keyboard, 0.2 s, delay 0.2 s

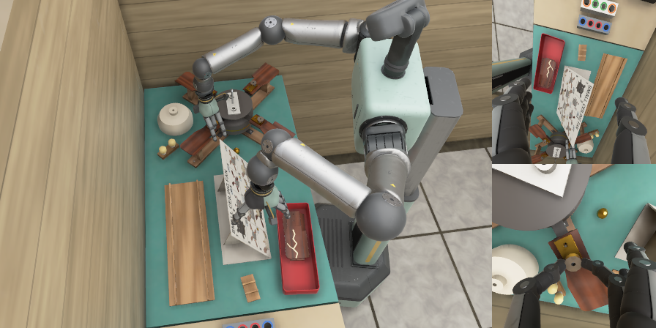R -156 1418 1152, 3 100 -4, 54 -5 -84, 20, tips 0 -21 144, 23 82 144, 0 17 146, -23 80 144. L 37 1123 579, 0 100 0, -97 0 -26, 126, tips 0 76 145, 23 -74 147, 0 -74 147, -23 -74 147. Base. Camera 1565, 0 83 56, 100 0 0

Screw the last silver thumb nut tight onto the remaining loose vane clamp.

R> a1 f1 w1 e10 x15 index 0 -2 1
